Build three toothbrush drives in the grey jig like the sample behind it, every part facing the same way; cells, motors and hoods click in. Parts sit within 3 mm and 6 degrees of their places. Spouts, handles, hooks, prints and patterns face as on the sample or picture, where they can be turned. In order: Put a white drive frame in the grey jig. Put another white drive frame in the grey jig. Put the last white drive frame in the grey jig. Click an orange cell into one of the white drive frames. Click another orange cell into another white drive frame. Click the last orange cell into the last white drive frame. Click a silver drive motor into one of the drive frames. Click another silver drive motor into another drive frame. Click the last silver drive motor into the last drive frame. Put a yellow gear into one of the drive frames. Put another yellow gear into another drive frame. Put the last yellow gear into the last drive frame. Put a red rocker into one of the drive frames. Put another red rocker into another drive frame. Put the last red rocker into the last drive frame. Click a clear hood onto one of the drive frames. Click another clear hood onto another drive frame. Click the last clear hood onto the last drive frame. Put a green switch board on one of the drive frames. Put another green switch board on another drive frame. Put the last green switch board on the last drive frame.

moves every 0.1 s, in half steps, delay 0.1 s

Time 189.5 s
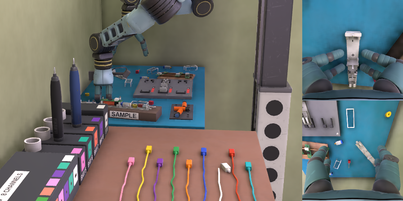C518 R476605742500600500400500509112t519434631i519566631m481566631r481434631e547560767 L457635661500600500505500400033t519524609i519476609m481475609r481524609e505544615

Lt500495500m500505500r500495500
Lt500495500i500505500m500505500r500495500
Lt500495500i500505500m500505500r500495500
L502502500t500495500m500505500r500495500
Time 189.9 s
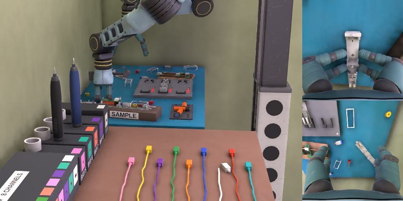C518 R476605742500600500400500509112t519434631i519566631m481566631r481434631e547560767 L457635661500600500505500400020t519517609i519482609m481482609r481518609e505544614

Lt500495500i500505500m500505500r500495500
Lt500500499i500501500m500501500r500499500
Lt500498498i500503498m500503498r500497498
Lt500497498i500505497m500505497r500495497
hold
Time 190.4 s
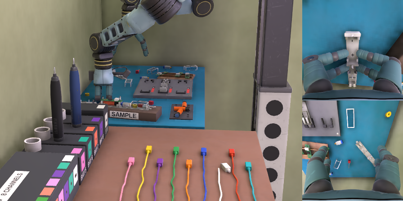C518 R476605742500600500400500509112t519434631i519566631m481566631r481434631e547560767 L457635661500600500505500400013t519514608i519485608m481485609r481514609e505543614

Lt500496498i500506496m500506496r500494496
Li500507496m500507496
Lr500493496
Lt500495497i500508495m500508495r500492495
hold
L504498502500504500500
L510488506500508500500
L531464517502522500500e495484468
L559434532502544500500
L596420552500572500500
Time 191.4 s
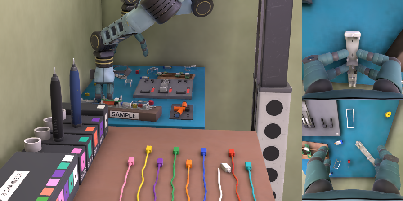C518 R476605742500600500400500509112t519434631i519566631m481566631r481434631e547560767 L460631663500600500497500400013t519514608i519485608m481485609r481514609e505541610

L629424569500594500500
L651446580500610500500
L664470583500618498500
L670492583498620498500
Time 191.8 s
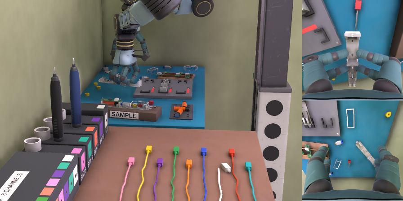C518 R476605742500600500400500509112t519434631i519566631m481566631r481434631e547560767 L478620673499600500451500413013t519514608i519485608m481485609r481514609e504539606

L672506581498622498500e492514560
L667518573500616498500e495518572
L653526566500606498500e499520578
L624538551500584498500
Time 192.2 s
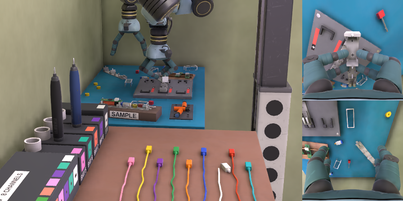C518 R476605742500600500400500509112t519434631i519566631m481566631r481434631e547560767 L507619687499600500406499467013t519514608i519485608m481485609r481514609e504542615

L588548534500560498500
L551548518500534498500
L524538507
L510524502502504500500
